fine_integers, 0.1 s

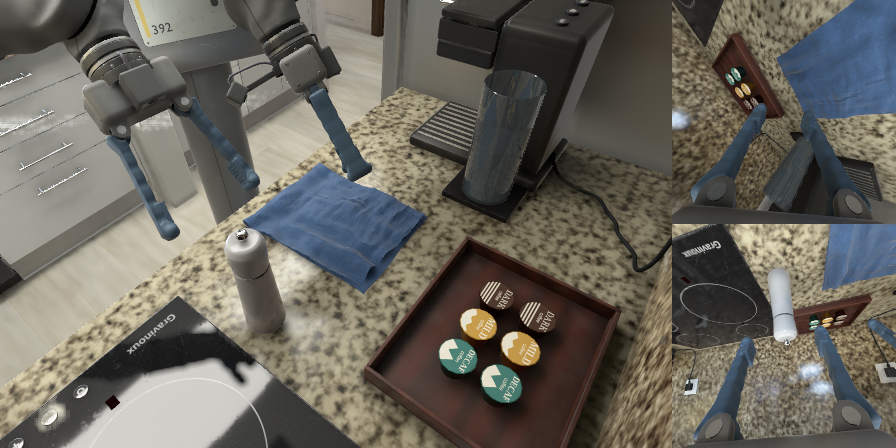R 594 -73 191, 65 26 -71, -37 93 0, 95. L 553 130 147, 56 25 -79, -83 26 -50, 56. Camera 987 -74 521, -65 26 -72, 41 91 -4
59352,-7332,19140,-4505,23245,1794,9502,55298,12978,14691,-15956,19242,-2252,5629

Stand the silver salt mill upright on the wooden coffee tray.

59377,-7340,19122,-4481,23231,1802,9502,55168,11269,13118,-11094,21350,-2513,5228
